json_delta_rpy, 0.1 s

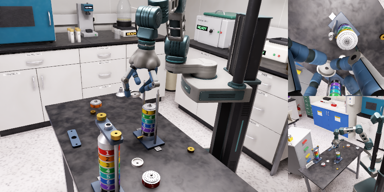R 445 399 226, 5 2 -100, -40 91 0, 47, tips 0 -33 128, -3 0 149, 0 33 127, -58 0 159. Base. Camera 539 1201 573, -11 -90 -42, -99 11 4

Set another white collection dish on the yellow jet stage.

{"arm": {"position": {"x": -13.8, "y": -4.6, "z": 6.8}}}
